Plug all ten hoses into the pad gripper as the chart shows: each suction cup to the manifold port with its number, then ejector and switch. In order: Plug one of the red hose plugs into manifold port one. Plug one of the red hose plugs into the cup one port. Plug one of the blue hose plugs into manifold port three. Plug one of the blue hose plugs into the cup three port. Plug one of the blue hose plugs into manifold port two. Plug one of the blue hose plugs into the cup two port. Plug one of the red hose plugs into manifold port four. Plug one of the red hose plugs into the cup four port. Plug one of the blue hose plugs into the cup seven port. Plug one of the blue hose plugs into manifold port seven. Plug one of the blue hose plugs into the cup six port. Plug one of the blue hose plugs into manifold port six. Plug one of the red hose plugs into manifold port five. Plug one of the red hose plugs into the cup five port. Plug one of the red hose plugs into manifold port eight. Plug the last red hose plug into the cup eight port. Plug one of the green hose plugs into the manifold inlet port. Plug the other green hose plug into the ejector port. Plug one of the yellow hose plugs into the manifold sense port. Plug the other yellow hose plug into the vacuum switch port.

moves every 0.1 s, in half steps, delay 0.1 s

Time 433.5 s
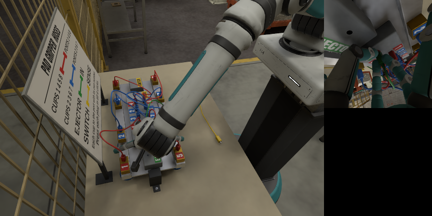C547 R488640350486578561482438576012t500486645i611464631m511509646r489509647l386463628e560528362

R505518507m462491474l501501501
R506526505
R506532505
R507532508t500477509m462491474
R505532509m462491474l500499500
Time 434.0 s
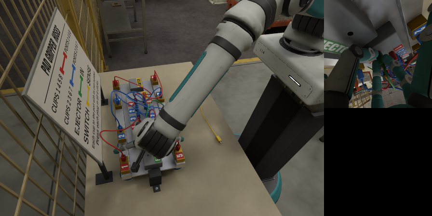C547 R488640350485578561483437576012t500488645i611464631m511510646r489510647l387464629e560529362

R504534511
R506534512l500499500
R504534514
Rt500475510
hold
R504530511t500474510
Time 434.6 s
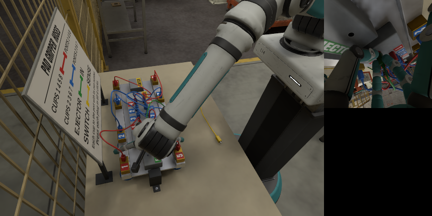C547 R488640350485578561483437576012t500489645i611464631m511510646r489510647l387463629e560529361

R504518511
R504508511l501501500
R504508508t500474509
Rm461491475l500500499
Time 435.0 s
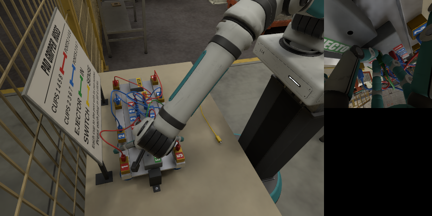C547 R488640350486578560482438576012t500487646i611464631m511510646r489510647l388464630e560528362

Rt500475508
Rl499500500
R504508508r538491473l500500501
R502504507m462492475l499500500
R502500504t500477507
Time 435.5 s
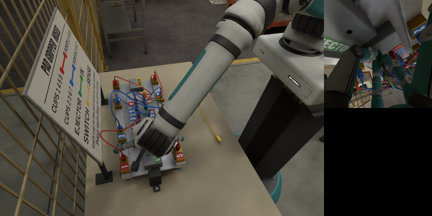C547 R488639350486578560482438576012t500486647i611464631m511509646r489509646l387464629e560527362

R502498504t500479506
R502496501t500482505m462493476
R503492500t500485505
R503490500t500488504m463495478r537494476
